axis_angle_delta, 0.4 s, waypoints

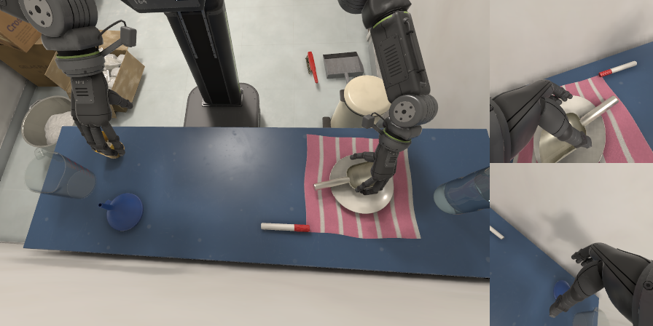R 543 21 337, 0 0 -100, 100 0 0, 81, tips 13 -10 103, 18 89 104, 3 90 105, -11 90 102, -24 88 86. L 549 529 92, -5 -39 -92, -98 -15 12, 76, tips 13 5 104, 17 -83 106, 3 -86 105, -10 -86 102, -23 -82 89. Camera 751 306 750, -32 -11 -94, -5 99 -9

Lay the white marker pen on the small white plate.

right position: 0.0 0.0 0.0; rotation: 0.97 -0.17 0.20 0.1
left position: 6.1 -9.6 -0.3; rotation: 0.76 -0.25 -0.60 12.6; gripper: 4.1; thumb: 0.0 -2.1 0.0; index: 0.1 1.6 0.0; middle: 0.0 2.0 0.0; ring: 0.0 2.0 0.0; little: 0.0 1.5 0.3
